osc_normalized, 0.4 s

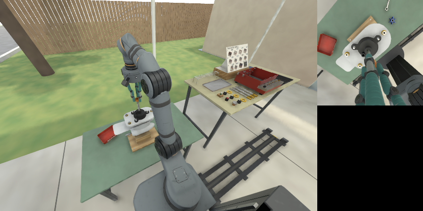R 539 15 453, 1 0 -100, 0 -100 0, 27. Base. Camera 15 131 863, 66 -34 -67, -45 -89 0

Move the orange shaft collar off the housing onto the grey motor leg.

[0.006, 0.316, 0.050, 0.000, 0.000, 0.000, 1.00, 0.000, 0.000, 0.000]
